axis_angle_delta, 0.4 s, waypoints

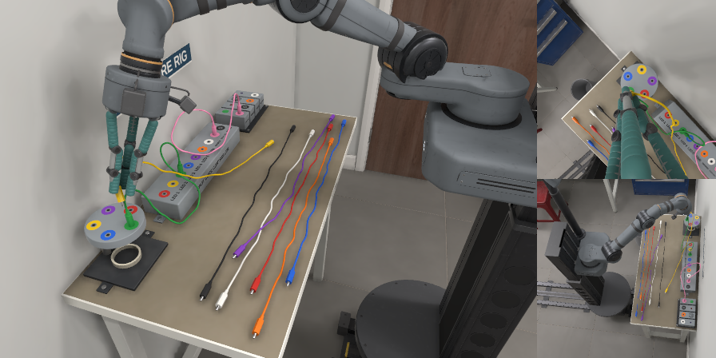R 656 405 207, 16 37 -92, 99 -4 15, 15. Base. Camera 234 837 632, 26 -75 -61, -95 -32 -1

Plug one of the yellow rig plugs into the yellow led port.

position: 5.4 1.8 -0.8; rotation: -0.38 -0.67 0.64 26.6; gripper: 0.6
base: 0.0 0.0 0.0
